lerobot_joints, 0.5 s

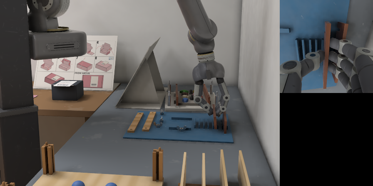R joints 39 49 9 106 -35 20 31, 538 -309 65, 13 -12 -98, 73 -66 18, 3, tips 0 -14 176, 30 12 178, 0 12 178, -30 12 178. Torso joints 865. Base. Camera -451 -1319 453, 54 81 -23, 83 -55 -1
{"j1.pos": 39.1, "j2.pos": 49.2, "j3.pos": 8.9, "j4.pos": 105.9, "j5.pos": -35.0, "j6.pos": 20.1, "j7.pos": 31.3, "grip.pos": 2, "thumb_x.pos": 0.0, "thumb_y.pos": -13.7, "thumb_z.pos": 175.9, "index_x.pos": 30.3, "index_y.pos": 12.1, "index_z.pos": 178.2, "middle_x.pos": 0.0, "middle_y.pos": 12.4, "middle_z.pos": 177.8, "ring_x.pos": -30.3, "ring_y.pos": 12.3, "ring_z.pos": 178.1, "t1.pos": 865.1, "forward.pos": 0.0, "left.pos": 0.0, "turn_left.pos": 0.0}

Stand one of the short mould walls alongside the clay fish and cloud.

{"j1.pos": 41.2, "j2.pos": 45.5, "j3.pos": 21.8, "j4.pos": 107.6, "j5.pos": -45.6, "j6.pos": 31.4, "j7.pos": 5.1, "grip.pos": 0, "thumb_x.pos": 0.0, "thumb_y.pos": 2.9, "thumb_z.pos": 168.2, "index_x.pos": 30.3, "index_y.pos": 3.1, "index_z.pos": 175.0, "middle_x.pos": 0.0, "middle_y.pos": 4.5, "middle_z.pos": 174.1, "ring_x.pos": -30.3, "ring_y.pos": 3.3, "ring_z.pos": 174.9, "t1.pos": 865.9, "forward.pos": -0.1, "left.pos": 0.0, "turn_left.pos": 0.0}
